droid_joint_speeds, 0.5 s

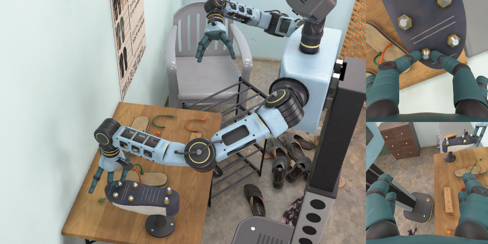R joints 48 51 -34 108 -55 88 -135, 390 -100 418, -30 80 -51, 95 24 -19, 112, tips 19 -66 131, 19 66 131, -19 66 131, -19 -66 131. L joints 55 41 -41 55 -125 93 76, 571 414 183, 0 1 -100, 27 96 0, 13, tips 19 12 133, 19 -17 132, -19 -92 115, -19 92 115. Torso joints 865. Base. Camera -13 1266 1341, 27 -70 -66, -93 -37 0

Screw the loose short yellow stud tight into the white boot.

[0.00, 0.00, 0.00, 0.01, 0.00, 0.00, 0.00, 0.00, 0.000, 0.000, 0.000, 0.000, 0.000, 0.000, 0.000, 0.000, 0.000, 0.000, 0.000, 0.000, -0.08, 0.20, -0.14, 0.33, 0.19, -0.03, -2.02, 1.00, 0.000, 0.000, 0.000, 0.000, 0.000, 0.000, 0.000, 0.000, 0.000, 0.000, 0.000, 0.000, 0.000, 0.000, 0.000, -0.002]
